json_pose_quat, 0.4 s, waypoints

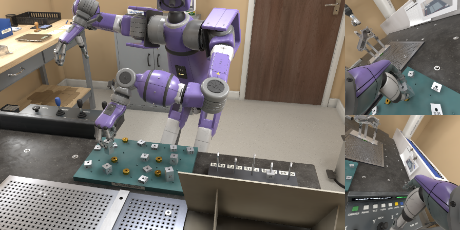R 351 -333 272, 0 0 -100, 95 -30 0, 96, tips 15 -12 123, 21 106 124, 4 106 125, -13 107 122. L 553 -10 93, 1 -1 -100, -100 10 -1, 19, tips 15 -30 124, 24 -64 126, 6 -64 125, -10 -41 57. Camera 1225 640 695, -76 -44 -48, -50 87 -1
{"right": {"position": [0.351, -0.333, 0.272], "rotation": [0.001, 0.805, 0.593, 0.002], "gripper": 0.096, "thumb": [0.015, -0.012, 0.123], "index": [0.021, 0.106, 0.124], "middle": [0.004, 0.106, 0.125], "ring": [-0.013, 0.107, 0.122]}, "left": {"position": [0.553, -0.010, 0.093], "rotation": [0.001, -0.671, 0.741, -0.005], "gripper": 0.019, "thumb": [0.015, -0.030, 0.124], "index": [0.024, -0.064, 0.126], "middle": [0.006, -0.064, 0.125], "ring": [-0.010, -0.041, 0.057]}}

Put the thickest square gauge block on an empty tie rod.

{"right": {"position": [0.350, -0.332, 0.272]}, "left": {"position": [0.526, 0.078, 0.114], "rotation": [0.001, -0.702, 0.713, -0.003], "gripper": 0.004, "thumb": [0.017, -0.045, 0.120], "index": [0.023, -0.055, 0.124], "middle": [0.006, -0.057, 0.122], "ring": [-0.010, -0.043, 0.056]}}
